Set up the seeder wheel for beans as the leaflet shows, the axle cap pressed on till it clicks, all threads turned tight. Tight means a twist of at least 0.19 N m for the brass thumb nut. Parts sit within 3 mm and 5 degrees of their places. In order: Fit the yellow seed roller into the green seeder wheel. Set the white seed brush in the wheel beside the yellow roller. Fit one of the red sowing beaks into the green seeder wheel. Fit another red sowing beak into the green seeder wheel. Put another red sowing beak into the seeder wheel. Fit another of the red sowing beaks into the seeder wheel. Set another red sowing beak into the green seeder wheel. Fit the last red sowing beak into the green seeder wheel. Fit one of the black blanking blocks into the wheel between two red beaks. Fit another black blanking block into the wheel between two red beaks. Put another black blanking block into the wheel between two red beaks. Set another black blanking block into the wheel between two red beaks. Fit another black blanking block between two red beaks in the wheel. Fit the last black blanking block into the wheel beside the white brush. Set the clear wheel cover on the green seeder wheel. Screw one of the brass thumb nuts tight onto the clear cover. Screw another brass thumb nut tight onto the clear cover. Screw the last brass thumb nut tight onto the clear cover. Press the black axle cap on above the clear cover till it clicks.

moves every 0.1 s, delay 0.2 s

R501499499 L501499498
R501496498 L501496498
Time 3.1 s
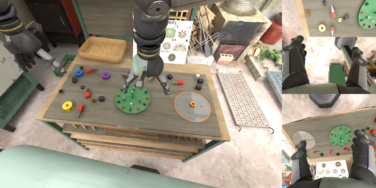C554 R503591323500600501402500519126t500425645i523574647m500574647r477574647e569497291 L404588344500600500598500480126t500576645i523426647m500426647r477426647e379499275 E511554

R501489498e499491500 L501489499e501491502
R501482498e499483501 L501481499e501482502
R501478499e499479502 L501477498e501478502
R501480498e499481502 L501480498e500480503
R501486499e498486502 L501486498e500486503
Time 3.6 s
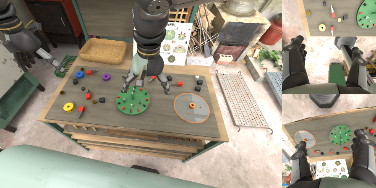C554 R503590323500600501402500519126t500425645i523574647m500574647r477574647e569497291 L404587344500600499598500480126t500576645i523426647m500426647r477426647e380499275 E511554

hold
hold
hold
L501498499
hold
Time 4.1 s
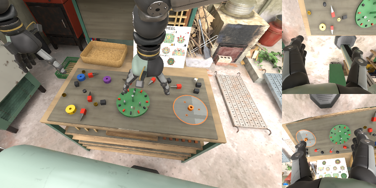C554 R503591323500600500402500519126t500425645i523574647m500574647r477574647e569497291 L404588344500600499598500480126t500576645i523426647m500426647r477426647e379499275 E511554

hold
L500499498
L498499498501498500500
L496499497501497499500
L495499496500495498500
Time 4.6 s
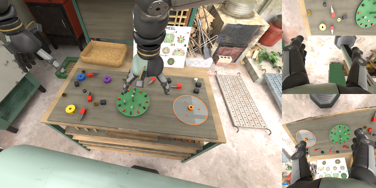C554 R503591323500600501402500519126t500425645i523574647m500574647r477574647e569497291 L404588344500600500598500481126t500576645i523426647m500426647r477426647e379499275 E511554

L494500495501494497500
L492501494501493497500e492506492
L491502493501492496500e492506491
L490503493501490496500
L490505493501490495500
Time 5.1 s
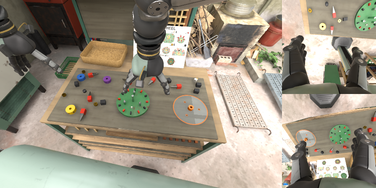C554 R503591323500600501402500519126t500425645i523574647m500574647r477574647e569497291 L400588343505600501600496491126t500576645i523426647m500426647r477426647e375502271 E511554

L491506492500489494500
L492508492500488493500e488515489
L494510492500488493500e487517489
R501499498 L496511492500488492500
L498513492499488491500
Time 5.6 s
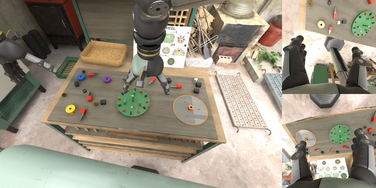C554 R503591323500600500402500519126t500425645i523574647m500574647r477574647e569497291 L395592340515599504598484512126t500576645i523426647m500426647r477426647e369509264 E511554

L501516493498488491500
L504517495498489491500e488529496
L508519496498491491500e488533498
L511520497497492491500e490532502
L514521498497493491500e492532505
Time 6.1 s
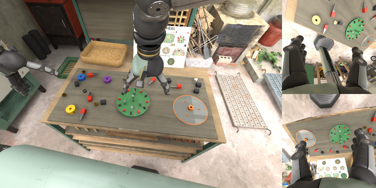C554 R503591323500600500402500519126t500425645i523574647m500574647r477574647e569497291 L395601337531595507589469533126t500576645i523426647m500426647r477426647e361522259 E511554

L518521499497494491500e493532505
L522521500496496491500e495532510
L524520502496498493500e497532515
L527520504496499494500e499529518
L529518504497500494500e501527519
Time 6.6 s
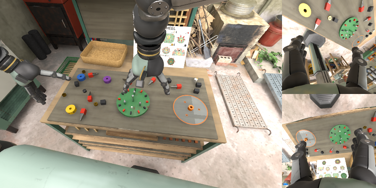C554 R503591323500600501402500519126t500425645i523574647m500574647r477574647e570497291 L404612337546589504578457545126t500576645i523426647m500426647r477426647e357539260 E511554

L531517504497501495500e503525521
L533513506497502497500
L534512505496503498500
Re497501501 L533509506497503499500e509514529
L531507506498504500500e509507527
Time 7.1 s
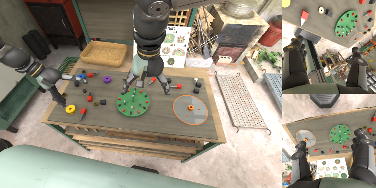C554 R503591323500600501402500519126t500425645i523574647m500574647r477574647e570497291 L420622341554584498575453547126t500576645i523426647m500426647r477426647e358553270 E511554

L530504506498505502500e512503530
L528503505498505504500e514501531
L525502506499505505500e515496529
L521500506500504506500e514492527
L517498507500504507500e516488526
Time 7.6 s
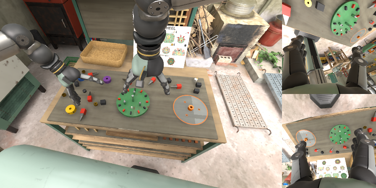C554 R503590323500600501402500519126t500425645i523574647m500574647r477574647e569497291 L437626344550586489581459541126t500576645i523426647m500426647r477426647e365556289 E511554

L513498506500504508500e516484525
L509496507501503508500e514483521
L506494507502502509500e516481519
L502493508503502509500e515478516
L499493508503502510500e514478514
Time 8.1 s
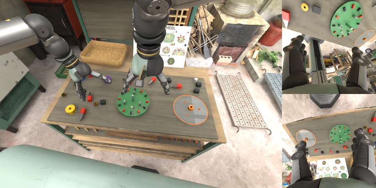C554 R503590322500600501402500519126t500425645i523574647m500574647r477574647e569497290 L442625348538592487588469537126t500576645i523426647m500426647r477426647e371549298 E511554

L496491508503501510500e515479513
L494490508503500510500e514479511
L493490509503500509500e512479508
L492489509503500509500e511479506
L491489508504499508500e512480505
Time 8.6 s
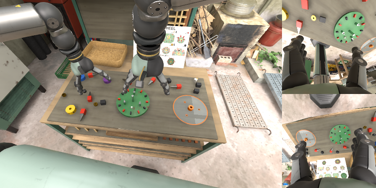C554 R503591322500600501402500519126t500425645i523574647m500574647r477574647e569497291 L440621353520597491593484533126t500576645i523426647m500426647r477426647e378538305 E511554

L490489507504499508500e510481503
L490489505503499507500e509483502
L491489505503498506500e509485502
L492491505502498505500e508488502
L493493504502499505500e507490502
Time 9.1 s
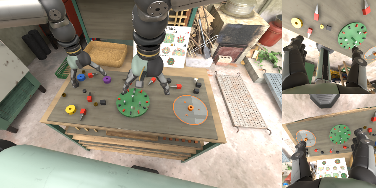C554 R503591322500600501402500519126t500425645i523574647m500574647r477574647e569497291 L434616358507600497594495534126t500576645i523426647m500426647r477426647e383527306 E511554

L495494502502499504500e505492501
L497494501e504494501
L498496500501500501500
L500498499
L501499498500500501500
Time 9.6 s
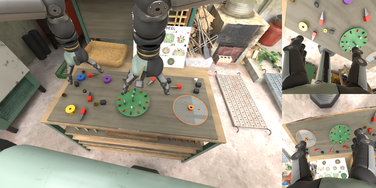C554 R502591322500600501402500519126t500425645i523574647m500574647r477574647e569497291 L431613361501600500593499536126t500576645i523426647m500426647r477426647e385522306 E511554

hold
hold
hold
hold
L501498497
hold
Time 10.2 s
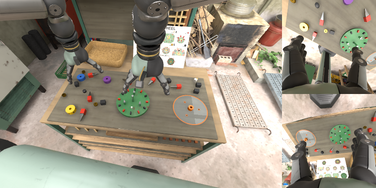C554 R503591322500600501402500519126t500425645i523574647m500574647r477574647e569497291 L431613360500600500593500536126t500576645i523426647m500426647r477426647e385522306 E511554

L502498498
hold
hold
hold
B501500506
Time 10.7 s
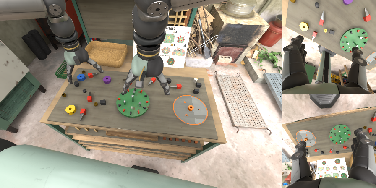C554 R503591322500600501402500519126t500425645i523574647m500574647r477574647e569497291 L431613360500600500593500536126t500576645i523426647m500426647r477426647e385522306 E511554

B503499519
B505498535
B507497549
B508496559
B509496568
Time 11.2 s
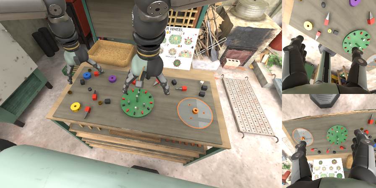C554 R502591323500600501402500519126t500425645i523574647m500574647r477574647e570497289 L431613360500600500593500536126t500576645i523426647m500426647r477426647e386522308 E511554

B510496571
B510496570
B509497566
B508497558
B506497547
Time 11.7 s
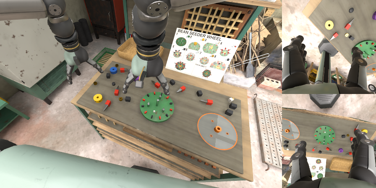C554 R502591322500600500402500519126t500425645i523574647m500574647r477574647e569497291 L431613360500600500593500536126t500576645i523426647m500426647r477426647e385522306 E511554

B504498533
B502499517
hold
hold
hold
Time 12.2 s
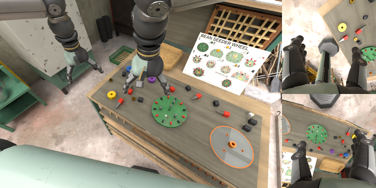C554 R503591322500600501402500519126t500425645i523574647m500574647r477574647e569497291 L431613360500600500593500536126t500576645i523426647m500426647r477426647e385522306 E511554

hold
hold
E497499
E483491
E464481
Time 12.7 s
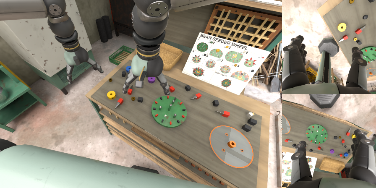C554 R502591322500600501402500519126t500425645i523574647m500574647r477574647e569497291 L431613360500600500593500536126t500576645i523426647m500426647r477426647e385522306 E511554

E454476
E462480
hold
hold
hold
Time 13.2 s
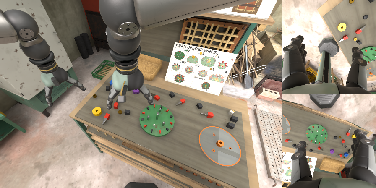C549 R487592321500600501400500502126t500425645i523574647m500574647r477574647e558499301 L410614346500600500586500552126t500576645i523426647m500426647r477426647e374523284 E501549

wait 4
Li500497499r500497499
Li500488494r500488494
Li500482490r500486493
Li500481489r500481489
Li500486491r500486491
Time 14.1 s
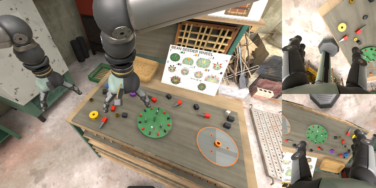C548 R485592321500600501400500500126t500425645i523574647m500574647r477574647e557499302 L408615344500600500585500553126t500576645i523419643m500426647r477419644e373524282 E500548

Li500489492r500487490
Li500493494r500492493
hold
Li500498498
Ri500504499r500504499
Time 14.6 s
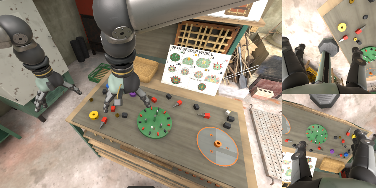C548 R485592321500600501400500500126t500425645i523574647m500574647r477574647e557499302 L408615344500600500585500553126t500576645i523399631m500426647r477399630e373524282 E500548

Ri500512494r500512494 Lr500499500
Ri500518490r500518490
Ri500517490r500517490
Ri500513491r500513491
Ri500511492r500511492
Ri500508493r500508493
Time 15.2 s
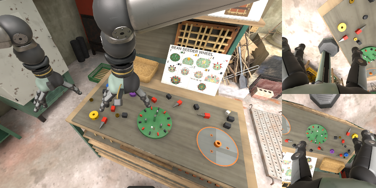C548 R485592321500600501400500500126t500425645i523590638m500574647r477590638e557499302 L408615344500600500585500553126t500576645i523398629m500426647r477397629e373524282 E500548

Ri500506495r500506495
R502499499t500501500m500499500 Lt500499500m500501500
R508502500t500505500m500496500 L503505501500501500500t500496500m500505500
R517505501t500508500m500493500 L505513504500502500500t500492500m500508500
R528509503500499500500t500510500m500491500 L508523508500503500500t500490500m500510500
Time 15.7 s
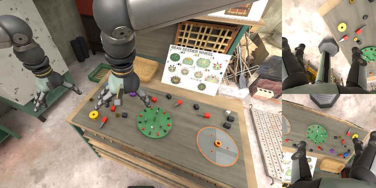C548 R486592321500600501400500500126t500425645i523603629m500573647r477603629e558499302 L408615344500600500585500553126t500575645i523398629m500427647r477397629e374524282 E500548

R537512505500497500500t500510500m500490500 L510530511500503500500t500490500m500510500
R547515506500488500500t500509500m500489500e536505499 L513539515501504500500t500491500m500510500
R554518507500477500500t500507499m500489499e542504495 L515547517501504500500t500493500m500510500e514528528
R558519507500473500500t500506499m500489499e543506493 L516552518501504501500t500494500m500511500e514539529
R559520507500473500500t500506500m500490500e544508491 L515554518500504500500t500494499m500511500e518539529
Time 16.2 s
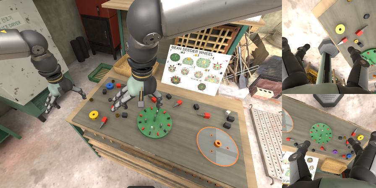C548 R501598323500600501400500492104t500438646i523603629m500559647r477603629e571501303 L412629349500600500587500549104t500562646i523398629m500441647r477397629e378529290 E500548

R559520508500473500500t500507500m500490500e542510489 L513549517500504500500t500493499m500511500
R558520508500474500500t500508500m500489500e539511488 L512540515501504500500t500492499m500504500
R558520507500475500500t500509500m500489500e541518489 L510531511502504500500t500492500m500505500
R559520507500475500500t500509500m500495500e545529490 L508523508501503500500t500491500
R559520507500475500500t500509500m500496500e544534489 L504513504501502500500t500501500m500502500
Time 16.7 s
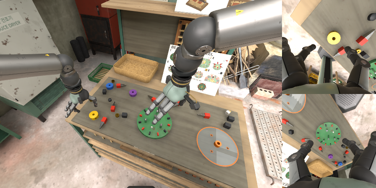C548 R535610329499600500419500441076t500448645i523603629m500541646r477603629e599508295 L419657360500600499591500541078t500552645i523398629m500456647r477397629e388548305 E500548

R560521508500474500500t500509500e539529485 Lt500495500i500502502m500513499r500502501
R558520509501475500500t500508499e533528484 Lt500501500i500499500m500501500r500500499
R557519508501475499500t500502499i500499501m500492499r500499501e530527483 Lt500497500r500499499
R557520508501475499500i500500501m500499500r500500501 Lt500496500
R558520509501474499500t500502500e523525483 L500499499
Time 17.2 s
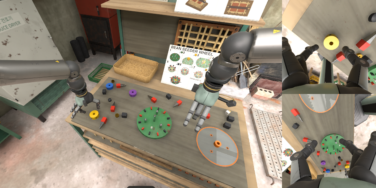C548 R564621333499600500450499413060t500459645i523603629m500536646r477603629e617521288 L421663362500600500592500539065t500547645i523398630m500464647r477399630e390550307 E500548

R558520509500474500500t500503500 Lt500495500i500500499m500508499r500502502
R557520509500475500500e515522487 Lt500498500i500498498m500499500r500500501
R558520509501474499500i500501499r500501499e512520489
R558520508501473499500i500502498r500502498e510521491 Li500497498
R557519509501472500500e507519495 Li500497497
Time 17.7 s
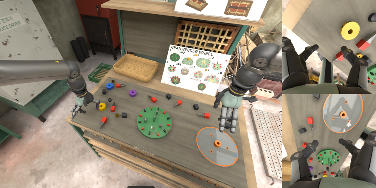C548 R599634339499600499500499400055t500462645i523601631m500535646r477601631e631536277 L421663362500600500592500539063t500543645i523400632m500462647r477397629e389550307 E500548

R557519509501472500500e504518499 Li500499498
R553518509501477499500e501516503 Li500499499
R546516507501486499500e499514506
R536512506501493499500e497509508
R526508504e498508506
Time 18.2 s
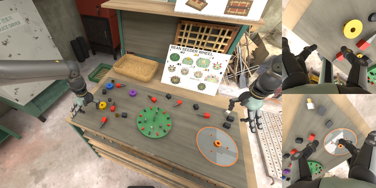C548 R629644344500600499544499410055t500462645i523601631m500535646r477601631e634546275 L421662362500600500592500539066t500543645i523397629m500459647r477398630e389550307 E500548

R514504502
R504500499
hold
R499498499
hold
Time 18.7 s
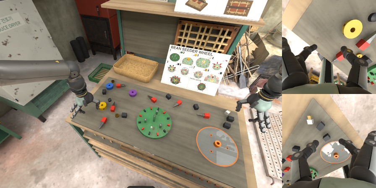C548 R639648345500600500547500412055t500462645i523601631m500535646r477601631e633548277 L421663362500600500592500539066t500543645i523397629m500459647r477398630e389550307 E500548

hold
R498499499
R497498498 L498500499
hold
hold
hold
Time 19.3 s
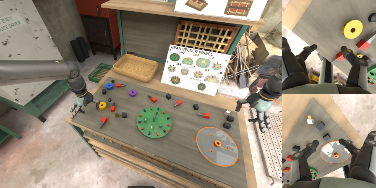C548 R639648345500600500547500412055t500462645i523601631m500535646r477601631e633548276 L420663362500600500592500539066t500543645i523397629m500459647r477398630e389550307 E500548

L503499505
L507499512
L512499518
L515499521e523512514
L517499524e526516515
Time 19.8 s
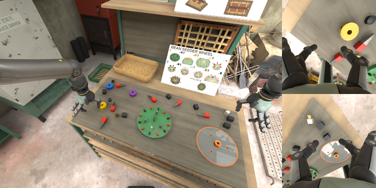C548 R639648345500600500547500412055t500462645i523601631m500535646r477601631e634548276 L422663365500600500592500539066t500543645i523397629m500459647r477398630e392551309 E500548

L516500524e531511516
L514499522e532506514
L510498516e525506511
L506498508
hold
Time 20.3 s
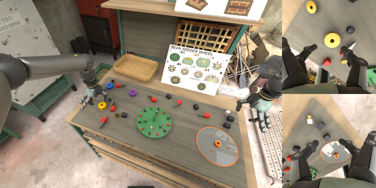C548 R639648345500600500547500412055t500462645i523601631m500535646r477601631e633548276 L431663378500600500592500539066t500543645i523397629m500459647r477398630e405555315 E500548

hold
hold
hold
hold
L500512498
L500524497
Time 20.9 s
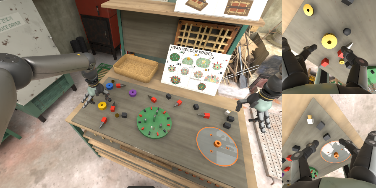C548 R639648345500600500547500412055t500462645i523601631m500535646r477601631e633548276 L432663379500600500592500539066t500543645i523397629m500459647r477398630e408556317 E500548

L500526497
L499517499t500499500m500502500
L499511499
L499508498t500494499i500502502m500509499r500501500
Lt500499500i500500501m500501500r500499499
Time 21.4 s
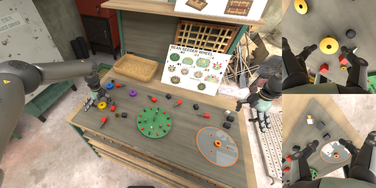C548 R639648345500600500547500412055t500462645i523601631m500535646r477601631e633548276 L432673379500600500592500539065t500543645i523397629m500460647r477398630e411563317 E500548

Lt500498500m500503500
L499499499t500499500
Lt500495500m500505500
Lt500492500i500499499m500505500
Lt500494500m500505500
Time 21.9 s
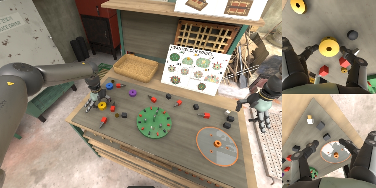C548 R639648345500600500547500412055t500462645i523601631m500535646r477601631e633548276 L432674379500600500592500539057t500540645i523398630m500465647r477399631e411563317 E500548

Lt500499500m500501500
Lt500493499i500501500m500515497r500500499
Lt500484496i500503502m500527492r500503502
Lt500477493i500506504m500535487r500505504
Li500505504m500532488r500505504
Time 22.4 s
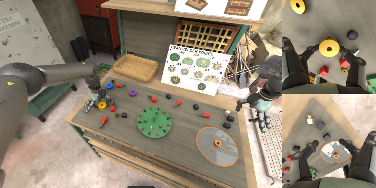C548 R639648345500600500547500412055t500462645i523601631m500535646r477601631e633548276 L432674379500600500592500539048t500536645i523402634m500470646r477402634e411563317 E500548

Lt500476493i500504503m500534487r500504503
Lr500503502
Lt500477494i500501501m500534488
hold
L499498499
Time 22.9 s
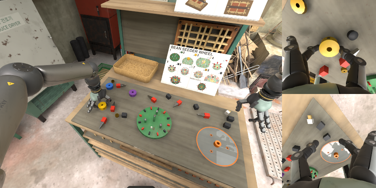C548 R639648345500600500547500412055t500462645i523601631m500535646r477601631e633548276 L432674379500600500592500539047t500534644i523410640m500470646r477411640e411563317 E500548

L500491498500501500500
L502483498500503500500t500478494i500501500m500533488r500498499
L510475495500507500500
L522471491500510500500i500502501
L537471486500512500500i500505503
L550473482500514500500
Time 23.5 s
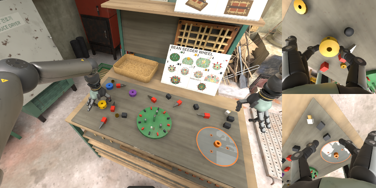C548 R639648345500600500547500412055t500462645i523601631m500535646r477601631e633548276 L434668378500600500594500534047t500534644i523412640m500470646r477412641e410559317 E500548

L557476480500514500500
L559480479500514500500
L560484478500514500500
L561486478500513500500
L562488478500513500500
